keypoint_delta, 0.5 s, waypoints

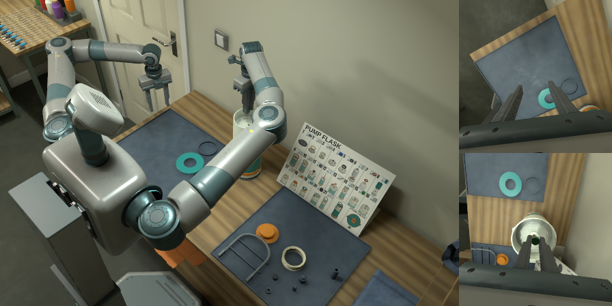R 88 1032 1199, 0 100 0, 71 0 71, 18. L -295 1136 1330, 0 100 0, 88 0 48, 64. Base. Camera 1393, 1 73 68, 100 -1 0

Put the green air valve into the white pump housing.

R506546490513500513488500488 L500500500500500500500500500 B500500500
